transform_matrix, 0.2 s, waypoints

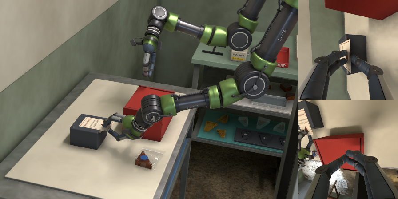R 557 -99 1057, 5 27 -96, -21 -94 -27, 0, tips 0 -7 144, 12 2 146, -12 2 146. L 677 153 937, 79 -51 -34, -29 19 -94, 5, tips 0 12 145, 12 -11 147, -12 -10 147. Base. Camera 505 1720 1849, 2 -89 -45, -100 -5 6
right matrix: 0.976 -0.214 0.049 0.557 -0.219 -0.938 0.269 -0.099 -0.012 -0.274 -0.962 1.057; gripper: 0.000; thumb: 0.000 -0.007 0.144; index: 0.012 0.002 0.146; middle: -0.012 0.002 0.146
left matrix: -0.544 -0.288 0.788 0.677 -0.839 0.188 -0.511 0.153 -0.001 -0.939 -0.344 0.937; gripper: 0.005; thumb: 0.000 0.012 0.145; index: 0.012 -0.011 0.147; middle: -0.012 -0.010 0.147
base: 0.000 0.000 0.000

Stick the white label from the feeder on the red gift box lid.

right matrix: 0.976 -0.208 0.057 0.560 -0.216 -0.940 0.265 -0.108 -0.002 -0.271 -0.963 1.061; thumb: 0.000 -0.005 0.144
left matrix: -0.544 -0.288 0.788 0.676 -0.839 0.187 -0.511 0.153 0.000 -0.939 -0.344 0.938; gripper: 0.000; thumb: 0.000 0.007 0.145; index: 0.012 -0.006 0.147; middle: -0.012 -0.004 0.147
